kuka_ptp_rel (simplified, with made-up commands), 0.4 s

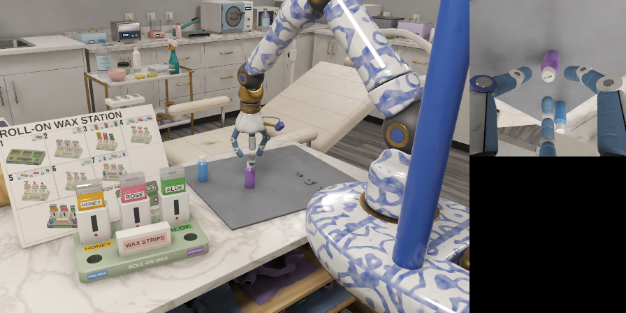R joints -2 38 2 101 -11 37 -76, 557 1 118, 8 -9 -99, 5 99 -9, 49, tips 0 -32 146, 29 17 147, -28 16 146. Torso joints 585. Base. Camera -363 748 622, 74 -55 -39, -59 -80 1

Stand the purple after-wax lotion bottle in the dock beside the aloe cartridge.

PTP_REL {A1 -0.33, A2 4.98, A3 -0.62, A4 -0.14, A5 -0.88, A6 -4.82, A7 1.09}
GRIP(35.5)
SET_thumb({thumb_x 0.0, thumb_y 5.6, thumb_z -0.1})
SET_index({index_x -6.1, index_y -3.3, index_z 0.0})
SET_middle({middle_x 5.1, middle_y -2.6, middle_z 0.0})
